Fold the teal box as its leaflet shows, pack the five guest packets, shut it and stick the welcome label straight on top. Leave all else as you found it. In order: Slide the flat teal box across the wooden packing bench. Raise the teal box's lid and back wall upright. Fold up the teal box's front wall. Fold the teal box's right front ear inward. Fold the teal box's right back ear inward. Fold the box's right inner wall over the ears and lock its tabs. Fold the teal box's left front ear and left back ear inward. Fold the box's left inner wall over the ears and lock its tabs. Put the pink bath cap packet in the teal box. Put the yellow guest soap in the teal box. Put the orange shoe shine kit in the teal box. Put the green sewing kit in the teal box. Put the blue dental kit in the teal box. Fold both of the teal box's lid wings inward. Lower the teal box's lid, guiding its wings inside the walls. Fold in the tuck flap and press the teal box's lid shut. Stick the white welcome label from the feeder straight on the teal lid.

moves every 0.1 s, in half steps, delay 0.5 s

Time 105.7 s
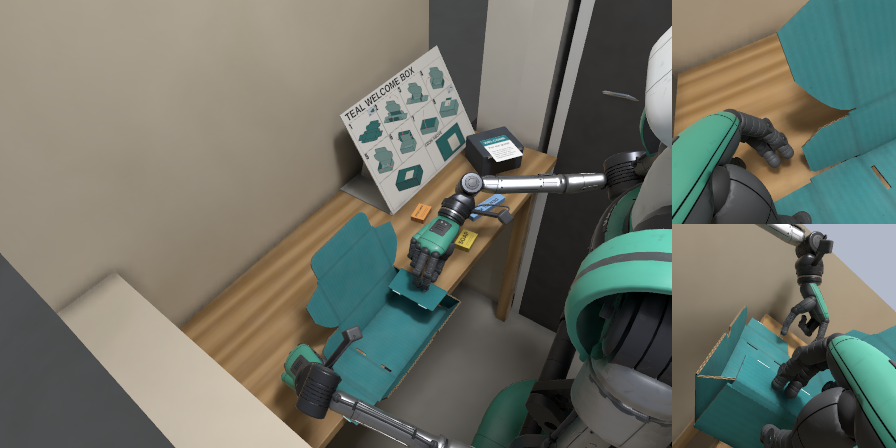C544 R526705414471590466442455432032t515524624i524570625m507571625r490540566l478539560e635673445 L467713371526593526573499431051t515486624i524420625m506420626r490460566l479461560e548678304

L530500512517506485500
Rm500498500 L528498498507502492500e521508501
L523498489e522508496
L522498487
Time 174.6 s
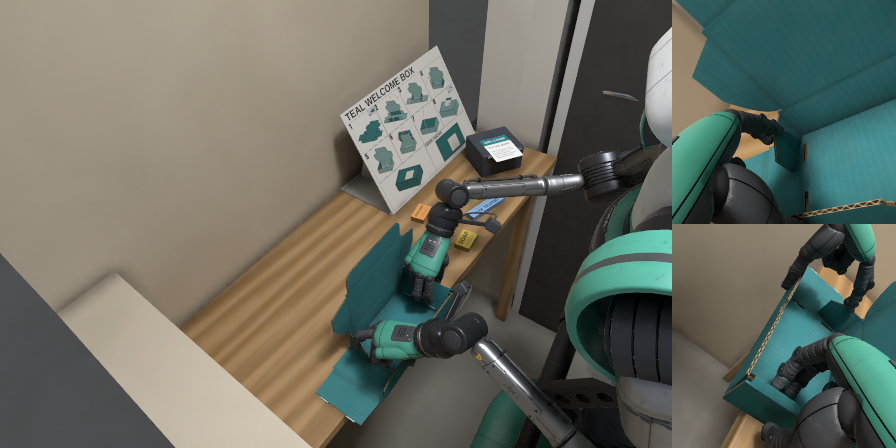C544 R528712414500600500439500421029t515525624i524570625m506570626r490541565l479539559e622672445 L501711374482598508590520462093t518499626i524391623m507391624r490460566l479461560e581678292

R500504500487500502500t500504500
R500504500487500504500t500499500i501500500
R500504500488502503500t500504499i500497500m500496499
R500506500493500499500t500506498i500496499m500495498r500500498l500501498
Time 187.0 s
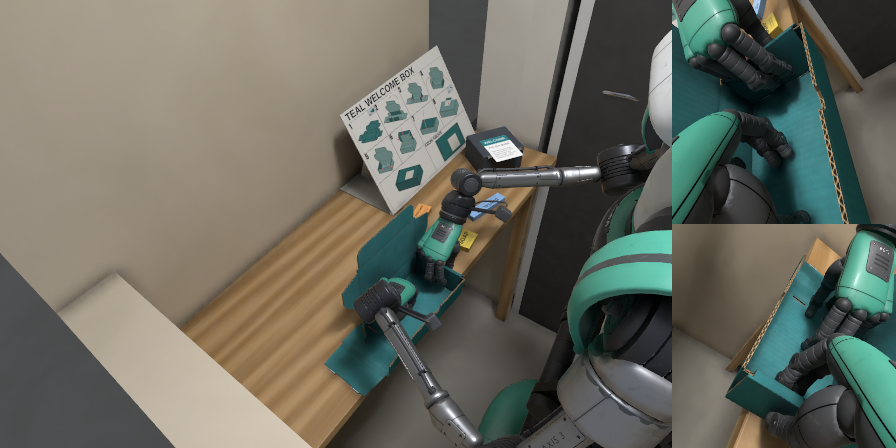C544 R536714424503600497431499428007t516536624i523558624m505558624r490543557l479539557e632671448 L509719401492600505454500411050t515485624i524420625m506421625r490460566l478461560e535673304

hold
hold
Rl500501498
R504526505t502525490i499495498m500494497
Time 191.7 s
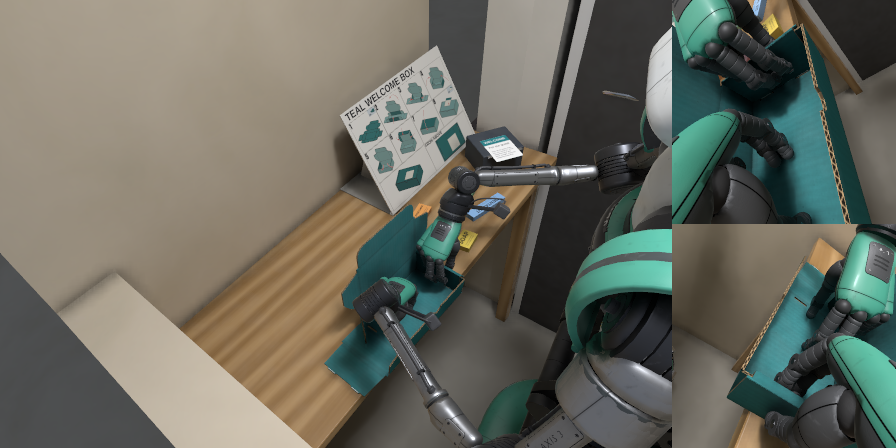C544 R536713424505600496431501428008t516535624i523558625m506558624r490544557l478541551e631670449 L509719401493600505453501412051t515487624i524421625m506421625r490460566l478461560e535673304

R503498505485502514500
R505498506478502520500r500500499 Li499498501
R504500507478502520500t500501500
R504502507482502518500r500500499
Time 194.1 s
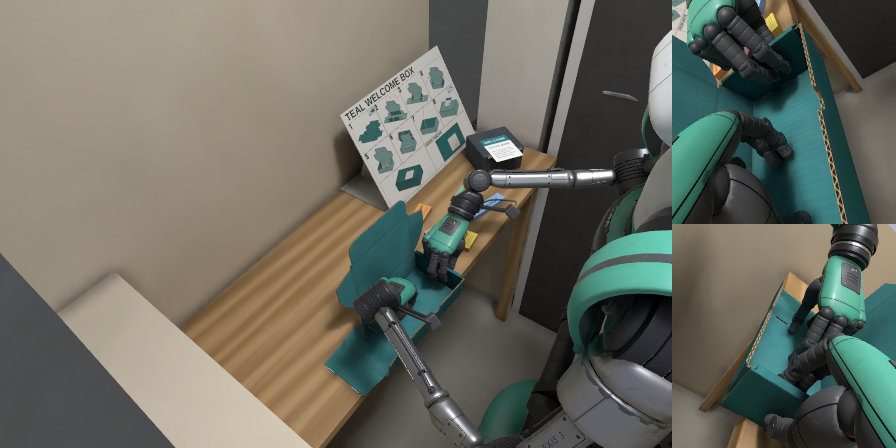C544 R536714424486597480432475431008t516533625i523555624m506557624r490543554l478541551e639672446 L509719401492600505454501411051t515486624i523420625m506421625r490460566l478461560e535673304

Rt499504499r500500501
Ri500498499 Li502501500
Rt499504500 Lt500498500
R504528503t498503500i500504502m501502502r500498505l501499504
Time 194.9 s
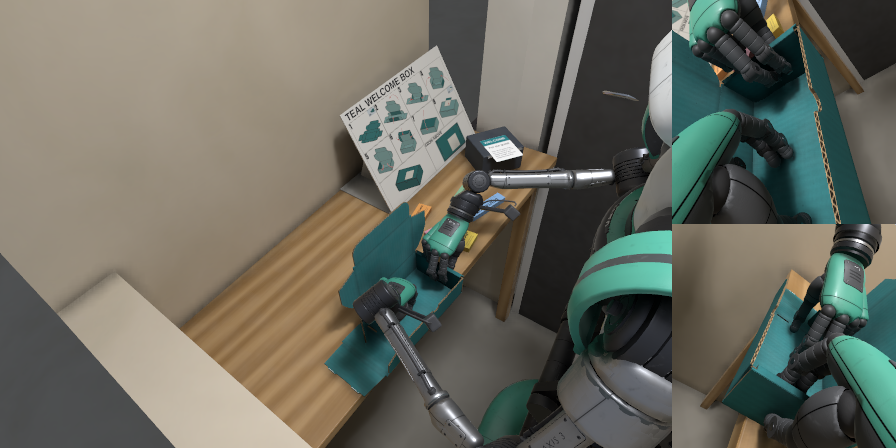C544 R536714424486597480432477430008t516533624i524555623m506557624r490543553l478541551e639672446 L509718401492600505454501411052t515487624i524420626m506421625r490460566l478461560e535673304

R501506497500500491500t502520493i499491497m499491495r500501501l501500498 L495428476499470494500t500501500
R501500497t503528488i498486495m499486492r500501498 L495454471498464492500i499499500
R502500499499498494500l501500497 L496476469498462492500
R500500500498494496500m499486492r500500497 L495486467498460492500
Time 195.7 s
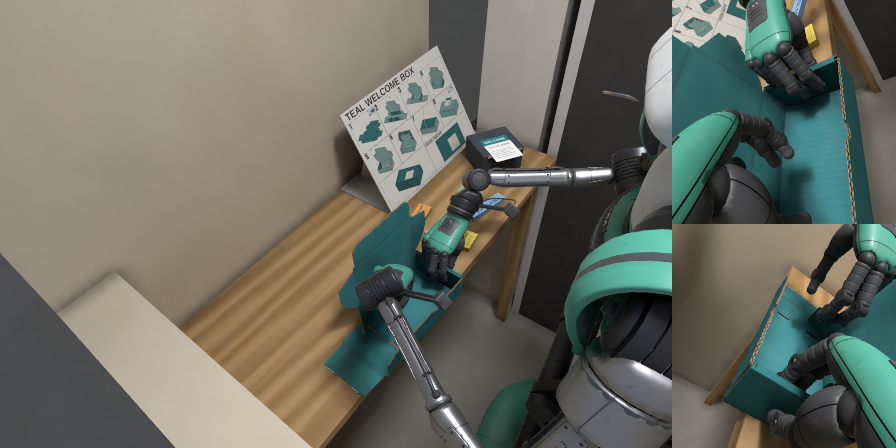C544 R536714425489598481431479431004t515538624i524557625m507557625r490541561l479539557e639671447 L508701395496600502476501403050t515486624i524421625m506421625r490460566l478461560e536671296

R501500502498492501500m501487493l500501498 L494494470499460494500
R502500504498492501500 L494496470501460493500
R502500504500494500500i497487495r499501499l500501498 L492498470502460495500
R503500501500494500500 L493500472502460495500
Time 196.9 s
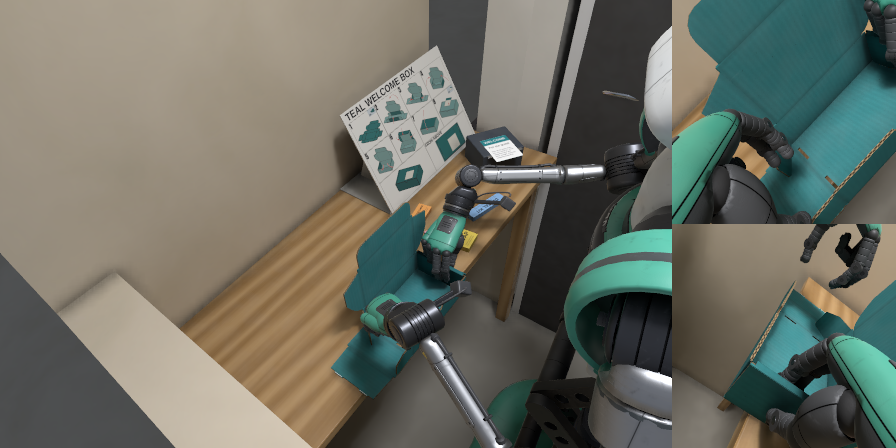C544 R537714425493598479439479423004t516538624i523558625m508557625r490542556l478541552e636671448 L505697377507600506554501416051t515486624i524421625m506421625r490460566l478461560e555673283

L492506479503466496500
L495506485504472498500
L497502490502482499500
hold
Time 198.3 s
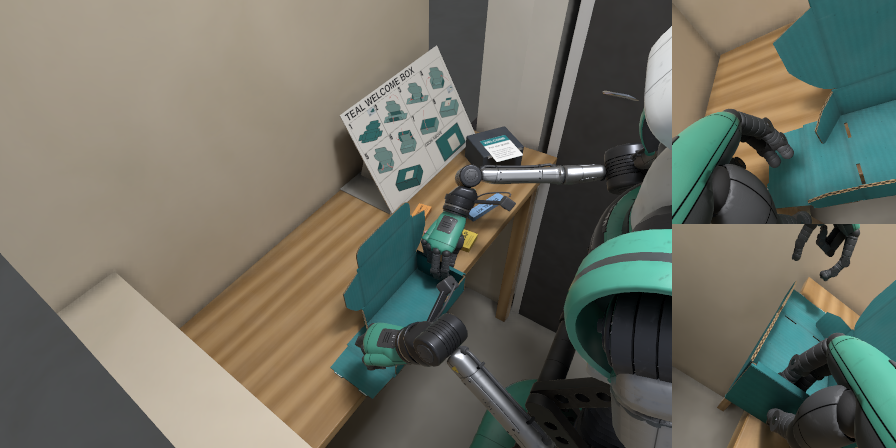C544 R537714425493598479439479423004t515538624i523558625m506557625r490543555l478542551e636671448 L502700368507598516590500457051t515486624i524421625m506421625r490460566l478461560e573677287

R498458496508506498500m500501500 L499516503
R494446492513512498500t500498500i500501500m500502500 L499518503
R486446485516516497500t500499500i500502500m499502499 L499518503500502500500
R467460469521518497500t500497500i500504500m500503499 L497516504
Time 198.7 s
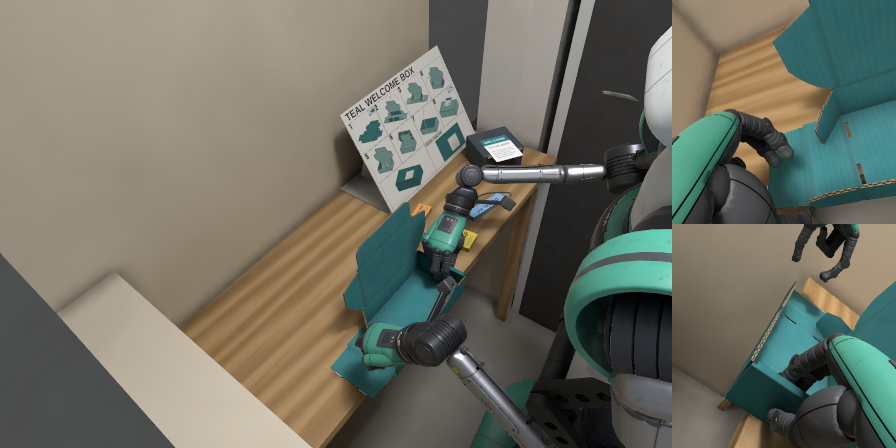C544 R537714425493598479439479423004t515538624i523558625m506557625r490543555l478542551e636671448 L502701368507598516590500457051t515486624i524421625m506421625r490460566l478461560e573677287

R448480454522522496500t500489500i500509500m500509500r500498504l501498502 L496518502
R439508448523524497500t500487500i500511500m500512500r500499503l501498505 L497516504
R444532454521522498500t500489500r500498507l500499504 L499516503
R464560473515512499500t500495500r500499504l500499503 L499516503500502500500
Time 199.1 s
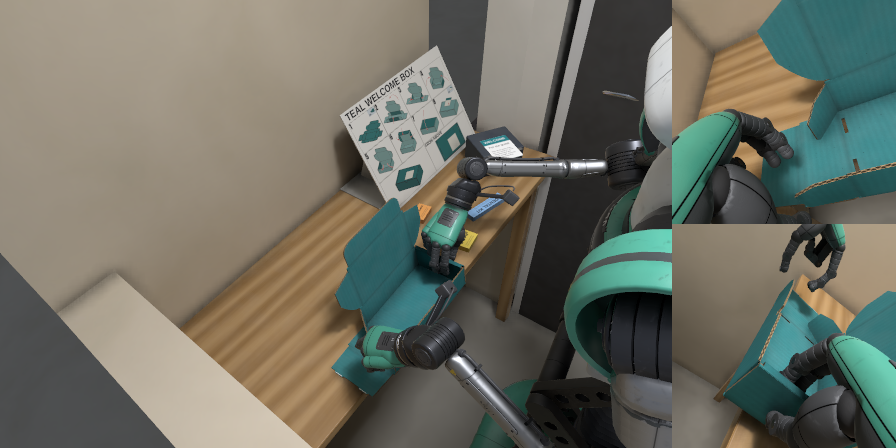C544 R536704424493599488434486427010t515535624i523560625m506560626r490543555l478542551e636669450 L502705369507598516590500455051t515486624i524421625m506421625r490460566l478461560e573677287

R484576490l500500502 L499516503
R500572500r500500502 L499514503
R503552501r500500502l501500502 L499512503
R503528501 L498508501
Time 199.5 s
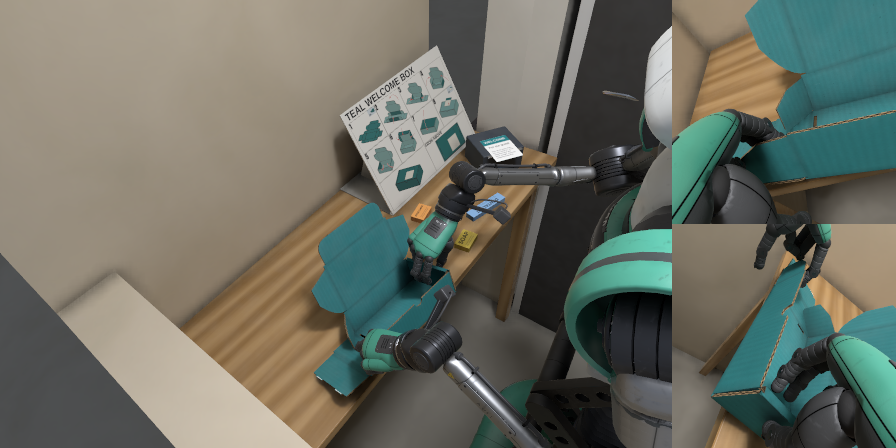C544 R527704417495600502424497435030t515525624i523570625m506569625r490542559l479540554e629671448 L501708370508598516589500455051t515486624i524421625m506421625r490460566l478461560e573677287

Rr500501505
R505520502r500501506l500500502
Rr500499510
Rr500498510
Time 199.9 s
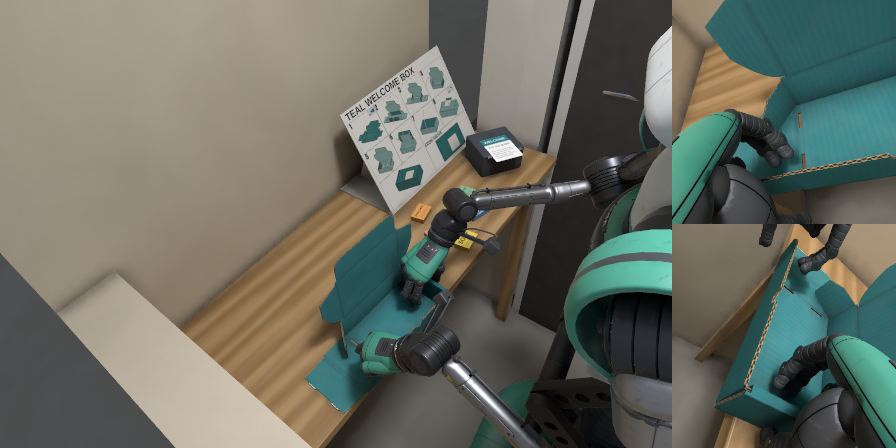C544 R523716415494600507422500438036t515521624i523572625m506572625r490541560l478539557e625674443 L501711370508598515589500454051t515486624i524421625m506421625r490460566l478461560e573677287

Rr500498504
Rt500508499i500498500m500497499r500500498l501500499
R505502502t501518496i500493499m500492498l501500497
R505492502498498496500t503529492i499487497m500487496r500500497
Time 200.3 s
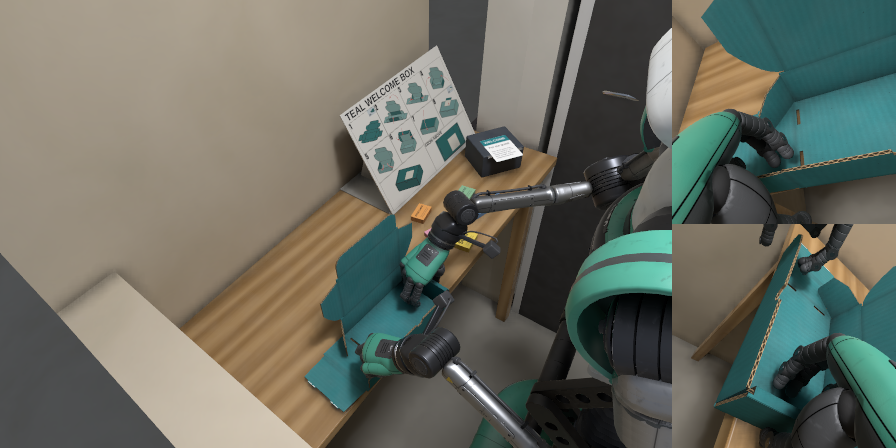C544 R523718415494600508422500438037t515520624i523571625m506572625r490542564l478539559e625674442 L501712370508598516589500454051t515486624i524421625m506421625r490460566l478461560e573677287

R503484501496498497500t503531490i499486497m500488496r500500497
R501476502496498497500t503530490i499488497m500490497r500500497l501500498
R504476503495498498500t502528490i500493499m500493499r500500497l501500498
R503478505493498499500t503528490i500495499m500495499r500500497l500500498 L502502499
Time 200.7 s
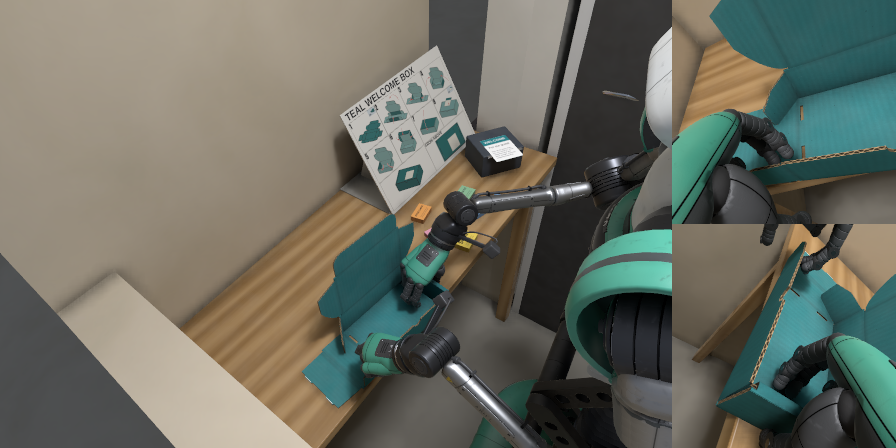C544 R523718415494600507422500438033t515522624i523571625m506569624r490541567l479539558e626674443 L501712370508598516589500454051t515486624i524421625m506421625r490460566l478461560e573677287

R504484507494498501500t503528489i500496499m500496499r500500497l500500498 Lm500502500
R504490507492498502500r500500497l500500498 Lm499503500
R503494505i500499500m500499500r500499496l500501498
Rr500499496l500501498 Lm499504500
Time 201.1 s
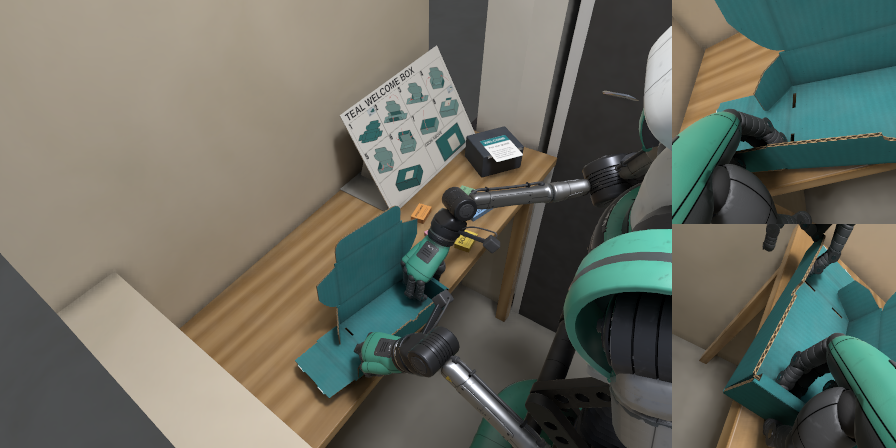C544 R524715415497600506423501436012t515530623i522556622m506556621r490543565l479539556e625673443 L501711370507598516589501454051t515486624i524421625m507419625r490460566l478461560e573677287

R499494503r500499496 L501504497499500498500
Rl500501499
Rl500501499 Lm499505500
R500500500500500500500t504525490i500498499 L500500500500500500500
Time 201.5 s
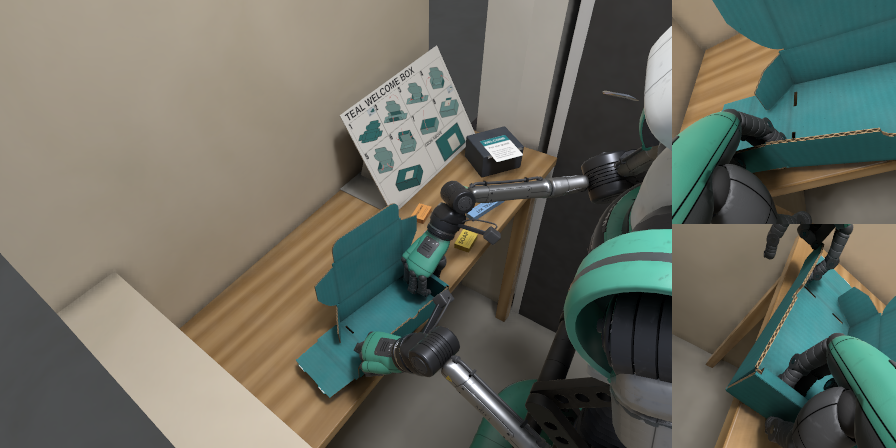C544 R525713415499600503425501434006t515532623i522553621m506552620r489547565l479539554e625672445 L501711370507598516589501454052t515486624i524421625m507419625r490460566l478461560e573677287

Rl500501499 Lm498505500
Rt504529489i499493498m499494498
Rt503528489 Lm499504500
hold
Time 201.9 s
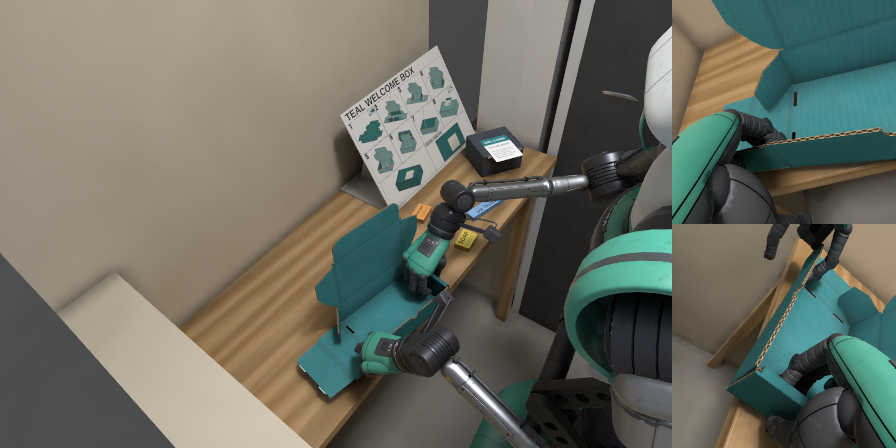C544 R526713416499600503425501433005t514532623i522553621m506552620r489549564l479541552e625672445 L501711370508598516589501454051t515486624i524421625m507419625r490460566l478461560e573677287

hold
R500492504492504506500 L501500497499500498500
R499488507488504508500 L502500495496500497500
R503488510488502508500t504529488 Lr499500500
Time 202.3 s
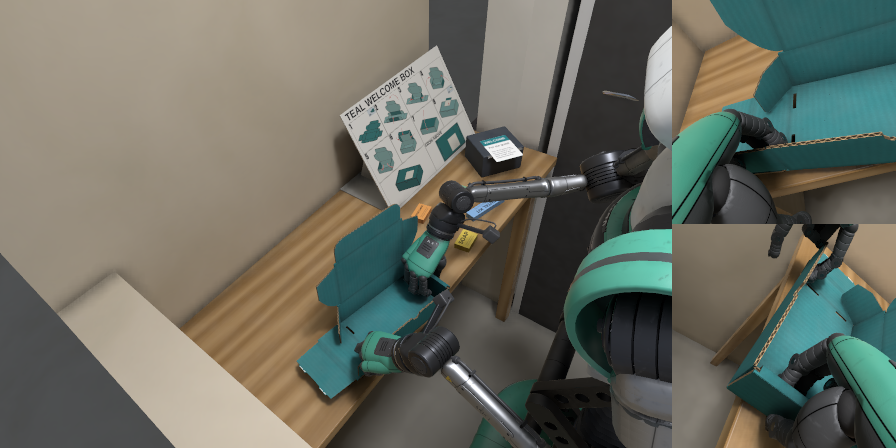C544 R526713416500600504426503433004t515533623i522553622m505552621r489548563l479542551e624672445 L501711371507598516589501454051t515486624i524421625m506421625r490460566l478461560e573677287

R504492509491500504500t504530487
R504496509493502504500
R504496507
R511498513495498504500
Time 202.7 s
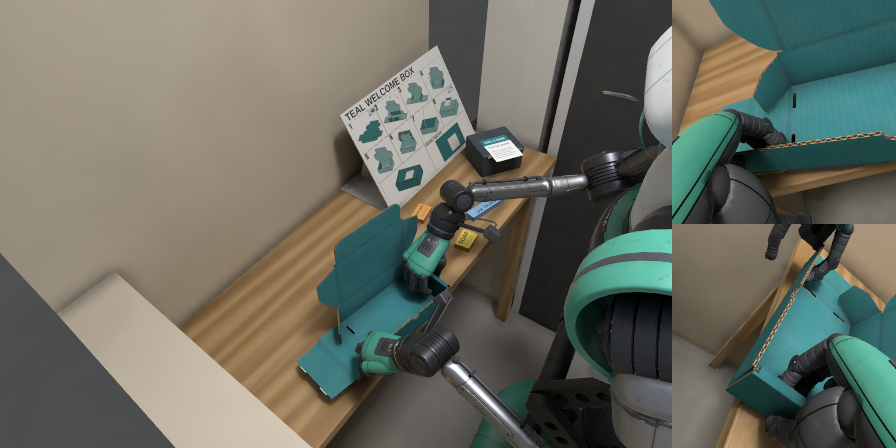C544 R526713416499600502426500433004t515532624i522552622m505551621r489549564l479542551e624672445 L501711371508598516588501453051t515486624i524421625m506421626r490460566l478461560e573677287

R519496520495492504500
R526496525495490504500 Lm498505499r501499501
R528498524495490504500
R528500524497488504500t502529488i499493497
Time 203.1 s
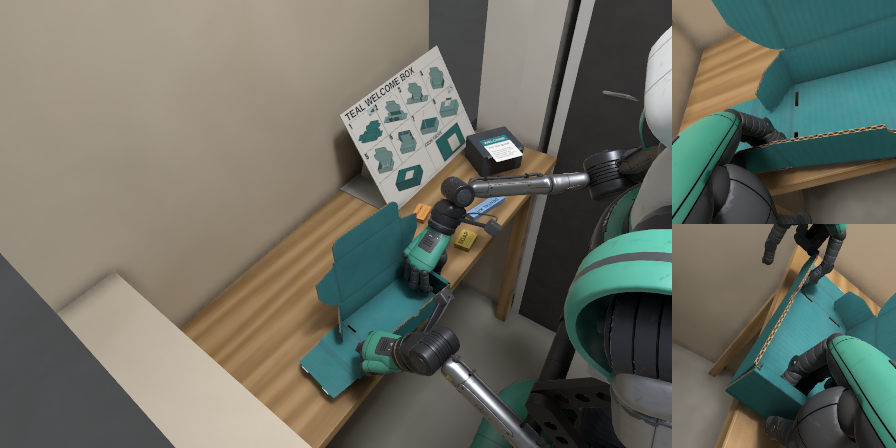C544 R526712417498600498427497432004t515532624i522552622m505551621r489549564l479542551e626672446 L501711370508598515588500453051t515486624i524421625m507420626r489460566l478461560e573677287

R526500521497486504500
R526498521496486502500i499491496 Lm500500499
R526498521496488502500 Lm500499500r500500499
R518498514 Lm501498500
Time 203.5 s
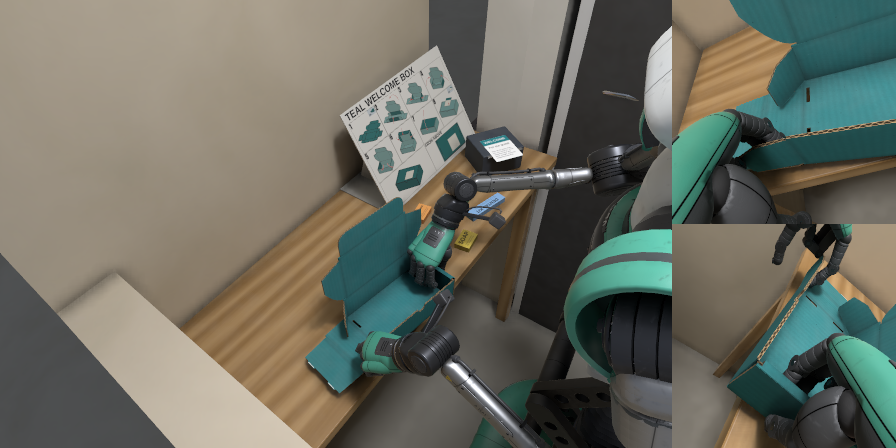C544 R530712420498600498431497427004t515533624i522552622m505551621r489549564l479542551e628671448 L501711370508599515588500453051t515486624i524421625m506421626r490460566l478461560e573677287

Rt500527489 Lm501497501
L500500500i499500501
hold
Rt499527489i497489495
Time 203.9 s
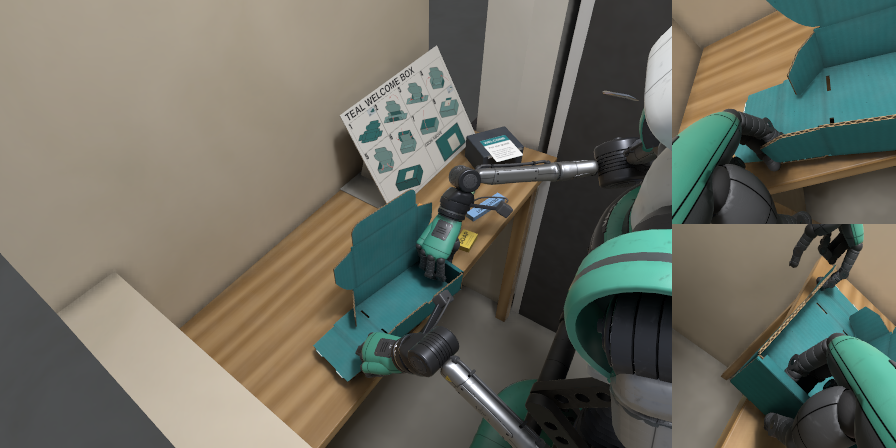C544 R535712424497600497439496421004t517534624i523554623m505551621r489547562l479542551e632669451 L501711370508599515589499454049t515486624i524421625m505424624r490459567l478461560e573677287

R500504500498498501500
R500514500498496501500 Lm500499500
R502520499498488501500 L503500501
R502516499499478498500 L504500500i501500499
R503512501498474496500 L508500498500498500500
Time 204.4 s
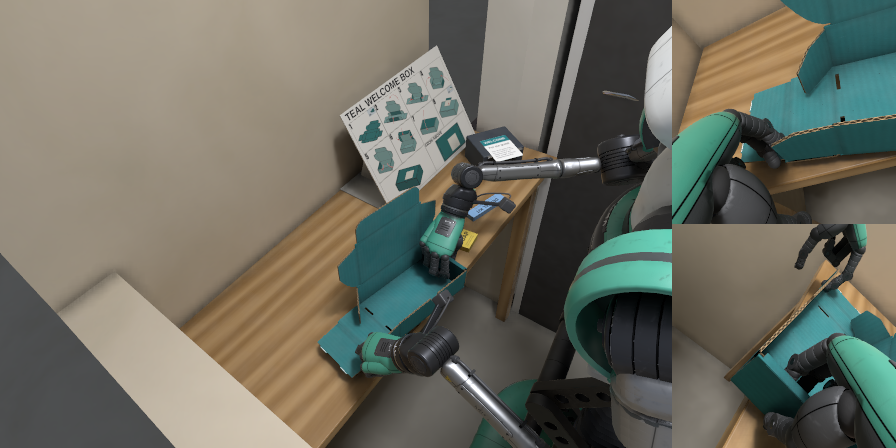C544 R537712425497600496440495420004t517534624i524554623m505551621r489547562l479542551e633668452 L501711370508599515589499454050t515486624i523421626m506421625r490459566l478461560e573677287

R503512501499478498500t498526489i499487495 L510500497
R503516501499486498500 L510500497500498500500
R502520499 L510500497500498500500
R502516499 L510500497500496500500
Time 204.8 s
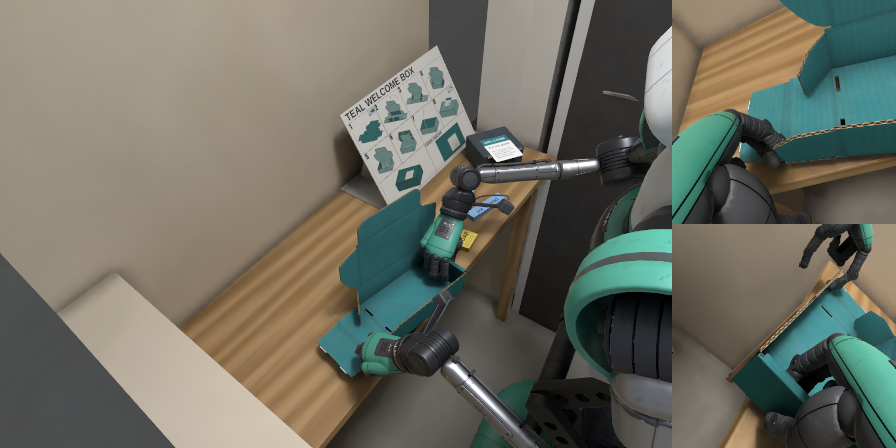C544 R537715425498600496445495417004t517535624i522555623m505551621r489547562l479542551e631668452 L501711370508599515589499454051t515486624i523421626m506421625r490459566l478461560e573677287

R502514499 L509498500
L504500500
L503500501
hold
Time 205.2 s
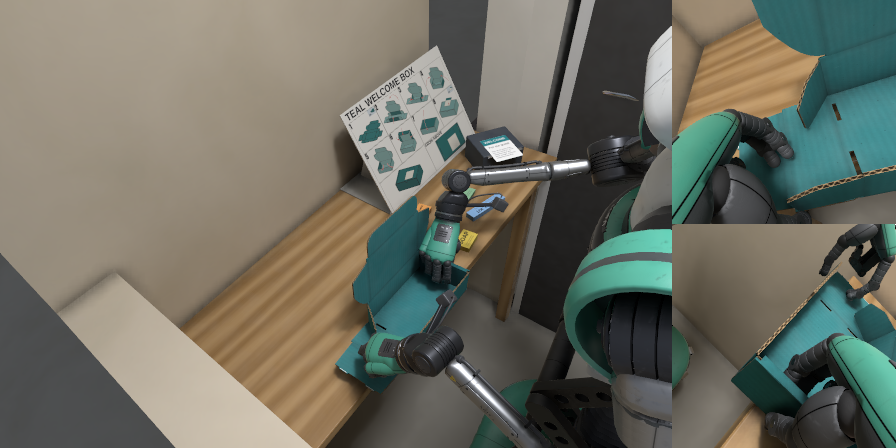C544 R537717425500600495456496410004t516534624i523555623m505552621r489547562l479542551e628668452 L503711370508599515589499455051t515486624i524421625m506421625r490459566l478461560e575677287

Rt498526489i498488494m501496499r500499499
hold
R503514501501500497500t498520492i498491496m500497499
R502512499509500496500t499507498i499497499m499499499r500500501
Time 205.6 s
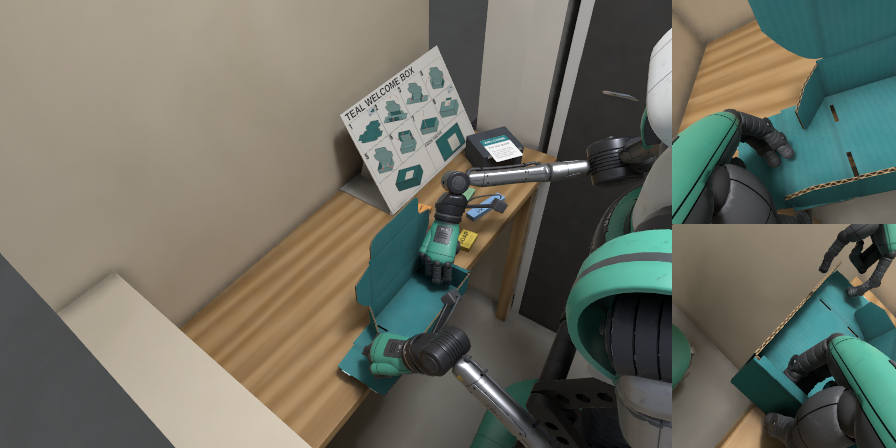C544 R537718425500600495456496410004t516534624i523554623m505551620r489547561l479542551e628668452 L505711369508599515590500456051t515486624i524421625m506420625r490459566l478461560e577677287

R501508497515500495500t500499500i500501501m499500500
R501506497518500496500t500499500i500502501m500501500
R499502498516500497500t500499500i500502500m500502500
R499500498t500499500i500503500m500503500
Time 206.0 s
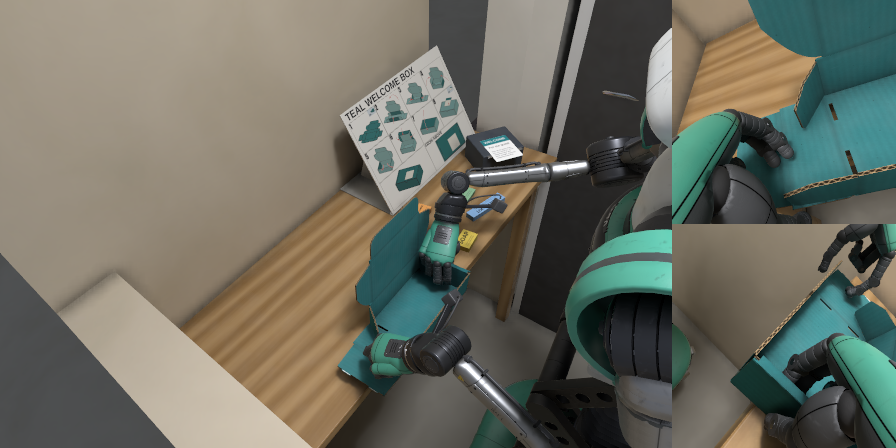C544 R537718425500600495456496410004t516534624i523554623m506551621r489547561l479542551e628668452 L505711369508599515590500456051t515486624i524421625m506420625r490459566l478461560e577677287

R497502499t499494500i500507501m500508501r500499500l500499501
R496502497t499488500i501516502m500515503r500497502l501497503
R496500497t499484500i501524502m500521504r501495503l500499504
R496500497t499484500i501534500m501522503l500499503
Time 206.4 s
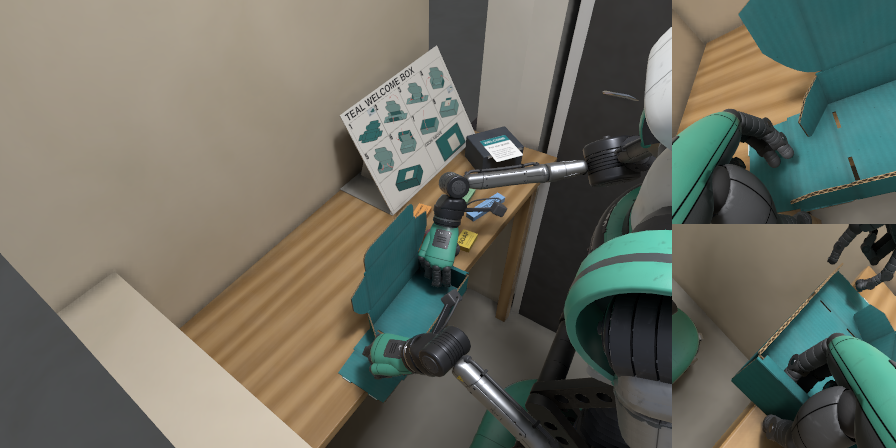C544 R537718425503600505456506410007t516532624i523555624m505552621r489547562l479542551e626668452 L505711369508599515590499456051t515486624i524421625m506420625r490459566l478461560e577677287

R496502497t500484500i500539498m501522502r500498500l499501504
R496506497502500499500t500488500i499536496m501516501r500499501
R499506498i499526496m500510500r500499501l500500503
Ri500503500m500509501r500498502
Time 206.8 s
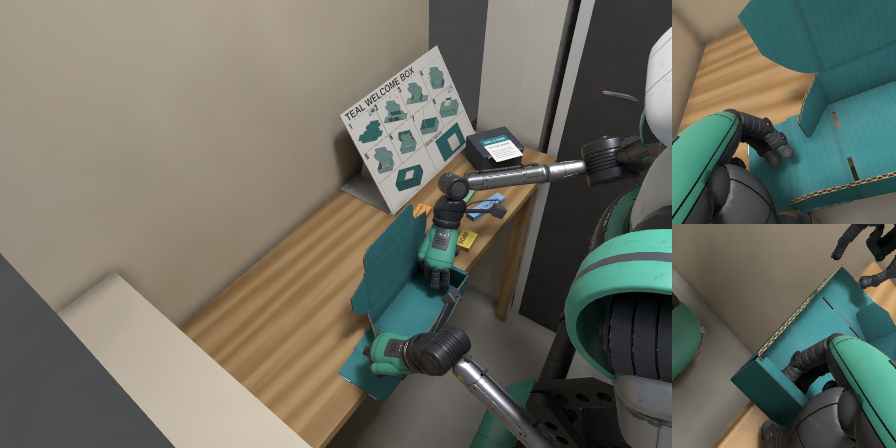C544 R537718425503600508456508411030t515521624i523565624m505567624r490544563l479539553e625667452 L505711369508599515590500456051t515486624i524421625m506420625r490459566l478461560e577677287

Ri501486504m500510501r500499501
Ri501482504m500510501l501500501
Ri501487503
Ri500492501m500509501
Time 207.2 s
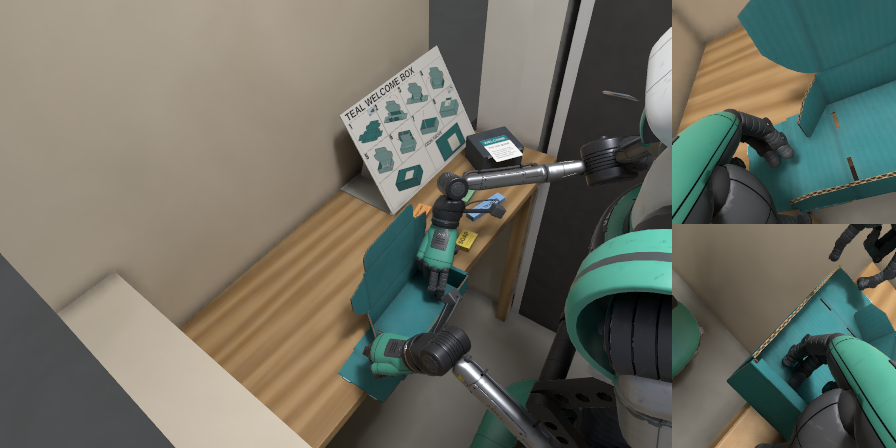C544 R536717425503600508456508410076t515505624i523607621m506584624r490541565l478540557e625667452 L505711369508599515590500456051t515486624i524421625m506420625r490459566l478461560e577677287

R498510501500500496500i500493501l500499501
R497512504499498494500i500493501m501508501
R495514504498498492500i500493501 L489500510500498500500
R498514505501500493500m500508502 L472500525500492500500
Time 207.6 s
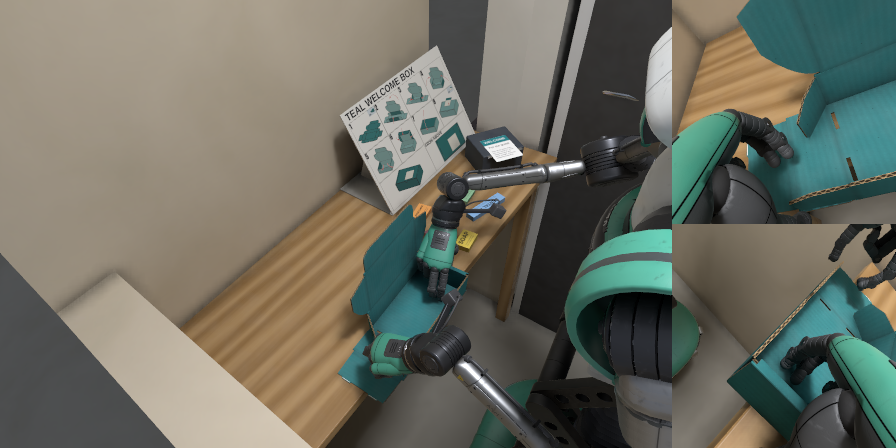C544 R536717425503600508456508410073t515504624i524595624m506588624r490540566l479540558e625667452 L505711369508599515590500456051t515486624i524421625m506420625r490459566l478461560e577677287

L468500543
Ri499496500 L475500553500500500500
Rm499508502 L492500557500508500500t501499500
Ri499499500 L516500555500514500500
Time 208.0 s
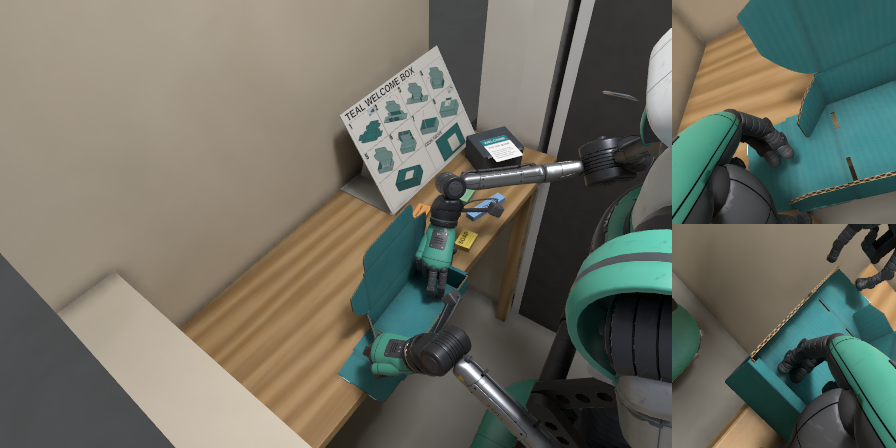C544 R535717425504600505457507410071t515504624i524590626m507590624r490540566l479539560e623667452 L504711370508599515590500456051t515486624i524421625m506420625r490459566l478461560e577677287

Ri500502500m498508502 L529500550502514499500t502499500
R501514502i500503500 L534500546502510499500
Ri501503499 L530500543t503500500e500504518
Ri500502500m497509503 L529500541e496504515
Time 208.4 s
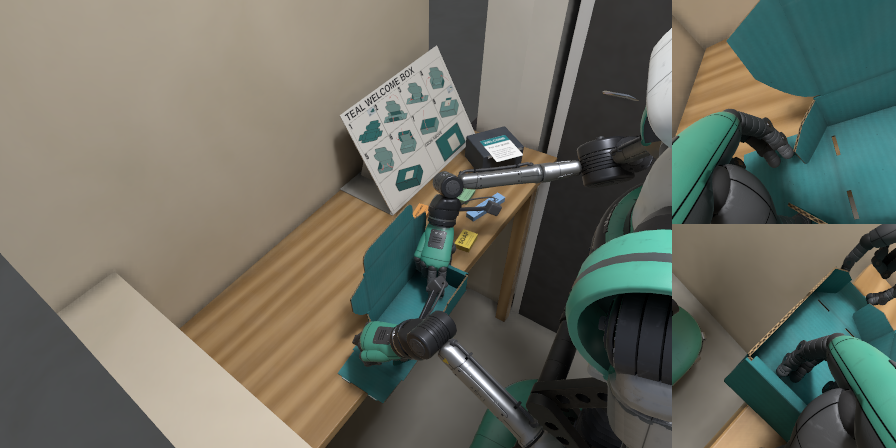C544 R535717425505600505457507410069t515504624i524586626m507590625r490540566l478539560e623667452 L500711377507599515591500458052t514487624i524421625m506420625r490459566l478461560e572680294

L516500523i500500501e495502507
Ri500501500 L491502491t502502501e493498490
L470500461501500502500
L461496448504502507500
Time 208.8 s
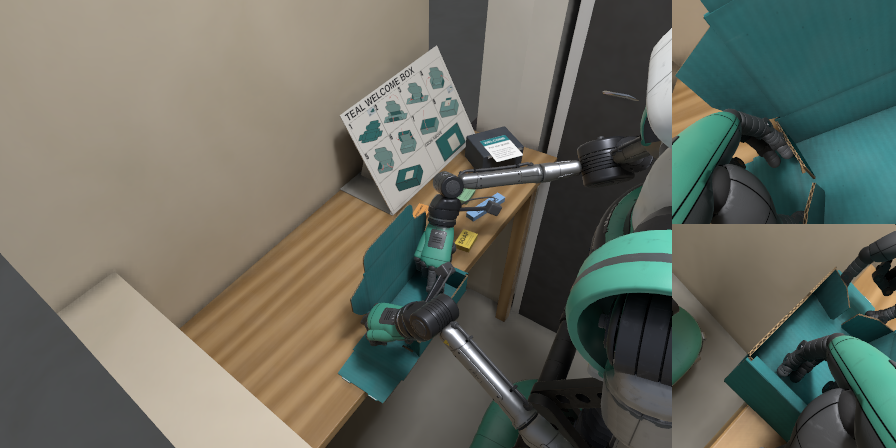C544 R535717425505600505457507410070t515504624i523588626m507590625r490540566l478539560e623667452 L505711387509599515587500451050t513485624i524420625m506420625r490459566l478461560e570681299

L465490443510506515500
Rm497509501 L474488443515508522500t499500499
L484488441518510527500
L488492435520510528500i500500499
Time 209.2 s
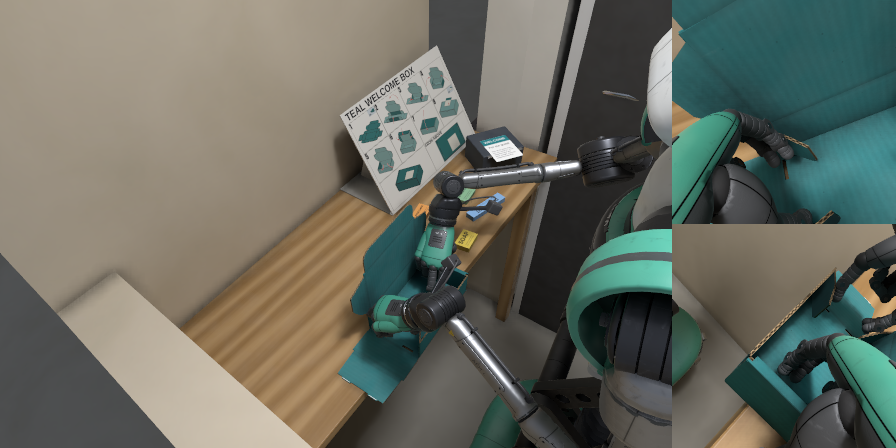C544 R535717425505600505457506410071t515504624i523589625m507590626r490540566l478539560e623667452 L507711389509598515587500451049t517485625i524421626m506420625r490459566l478461560e569681300

L492498426520510528500t499500500
L498502419522508527500
Rm498509501 L501504420521506525500
L500504431518506522500
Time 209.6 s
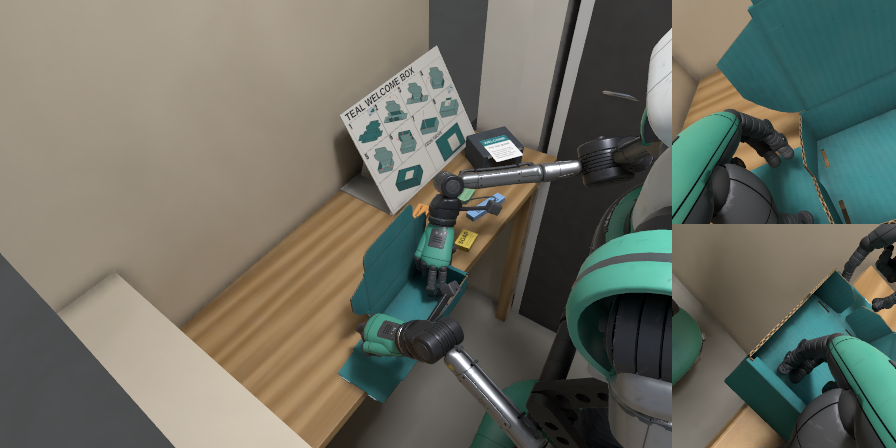C544 R535717425505600505458506410071t515504624i524589625m506590626r490540566l478539560e623667452 L501709378498598522584513448051t516486625i524421626m506420625r490459566l478461560e570678288

L499504452512504516500
L497504477
hold
Rm498510501 L496502502
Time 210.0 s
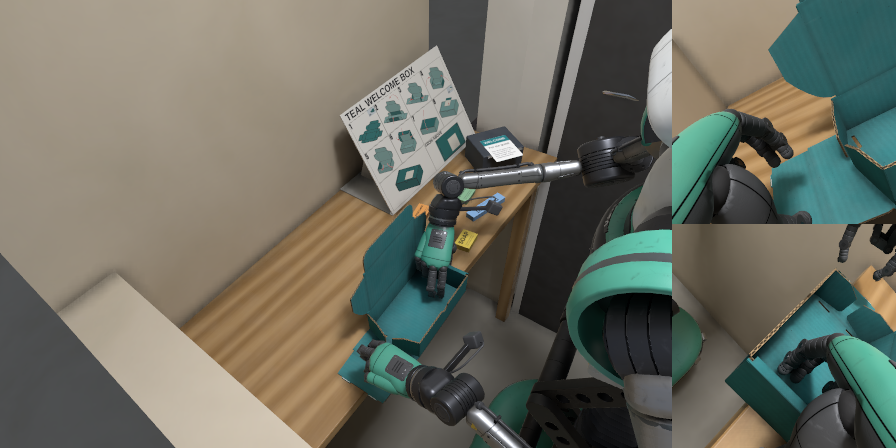C544 R535717425505600505458506410071t515504624i524589625m506590625r490540566l478539560e623667452 L500708362480590538575539446051t515486624i524421625m506420625r490459566l478461560e580662266

hold
hold
hold
L496502502
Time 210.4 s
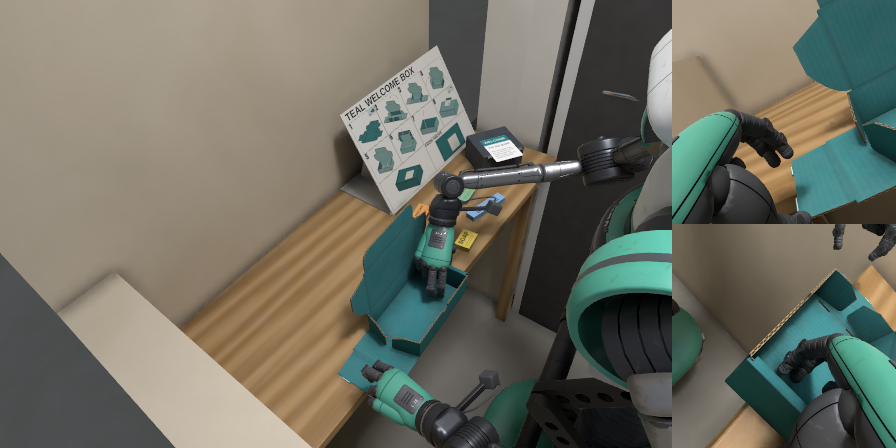C544 R535717425505600505458506410071t515504624i524589625m506590625r490540566l478539560e623667452 L500708356474586544570548447051t515486624i524421625m506420625r490459566l478461560e582656260

hold
Rm498509502 L496502500
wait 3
L495502518495498494500t500502500i500497500m500498500
L495504536488496486500
L493502555485492478500t500502500
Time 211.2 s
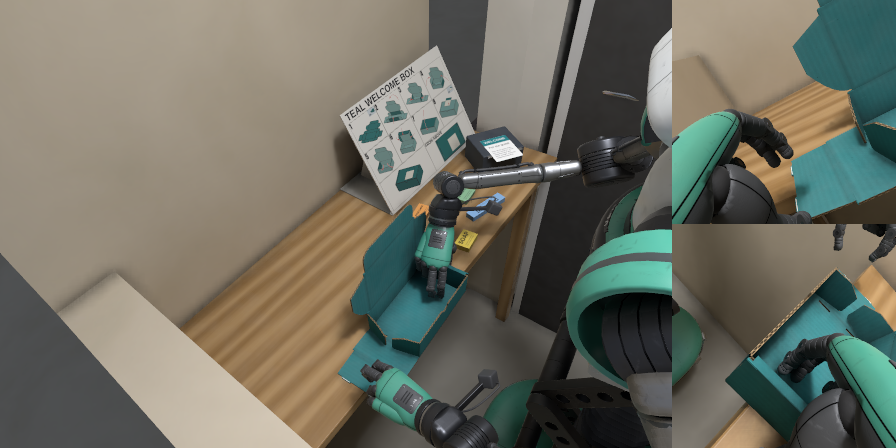C544 R535717425505600505457507410071t515504624i524589625m506590625r490540566l478539560e623667452 L499708356475586544570547447051t515486624i524421625m506420625r490459566l478461560e582657261

L494504565481490474500
L492504571480490472500
Rm498510502 L494504570480492472500
L498506568480492472500
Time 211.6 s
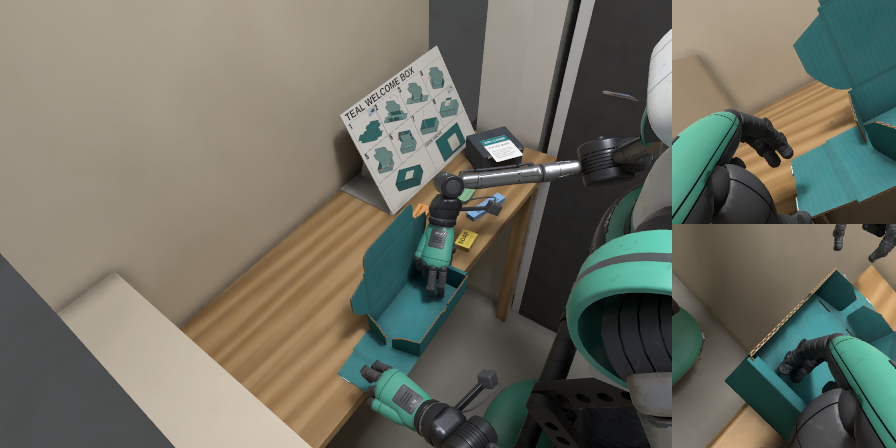C544 R535717425505600505457507410071t515504624i524589625m506590625r490540566l478539560e623667452 L499708356476587542571546447051t515486624i524420625m506420625r490459566l478461560e581657261

L505506569480492472500
L516508564482494478500
L524506557487496482500
L529504550
